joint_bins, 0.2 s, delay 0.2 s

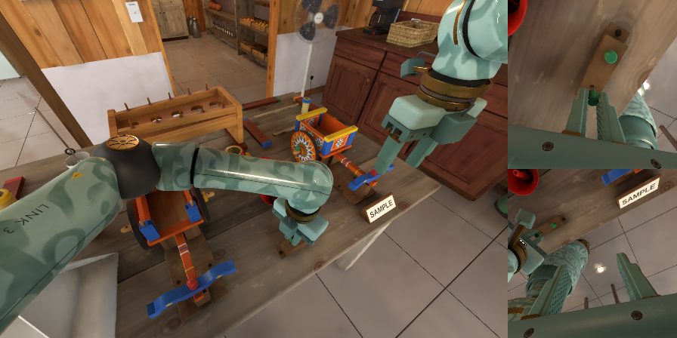R joints 123 56 -96 115 147 -119 85, 431 -257 299, 1 -1 -100, 25 -97 1, 60. L joints 90 -5 -101 85 109 -94 73, 407 -97 67, 1 0 -100, -73 -68 -1, 12. Torso joints 292. Base. Head 0 45. Camera 166 0 550, 71 0 -71, 0 -100 0

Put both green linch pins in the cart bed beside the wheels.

110 114 127 128 104 145 132 138 141 145 132 150 138 124 134 1 128 128 128 128 128 128
